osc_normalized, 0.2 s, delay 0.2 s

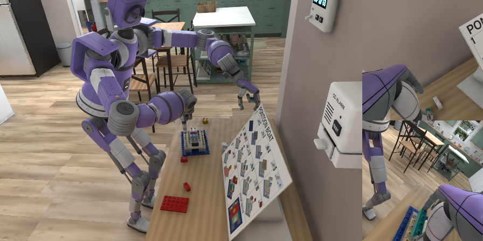R 355 -31 89, -1 0 -100, -38 92 0, 39, tips 15 10 124, 15 83 126, 6 45 63, -10 43 55. L 627 82 169, 3 -19 -98, -99 -16 0, 26, tips 15 -18 124, 15 -75 125, 7 -43 74, -10 -40 66. Base. Camera 789 -979 761, -37 77 -52, 92 39 -7

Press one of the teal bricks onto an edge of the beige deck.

[-0.003, -0.001, -0.028, 0.000, 0.000, 0.000, 0.51, 0.000, 0.000, 0.000, 0.000, 0.000, 0.000, 0.000, 0.000, 0.000, 0.000, 0.000, 0.000, 0.000, 0.000, 0.000, 0.000, 0.000, 0.000, 0.46, 0.000, 0.000, 0.000, 0.000, 0.000, 0.000, 0.000, 0.000, 0.000, 0.000, 0.000, 0.000, 0.000, 0.000, 0.000]
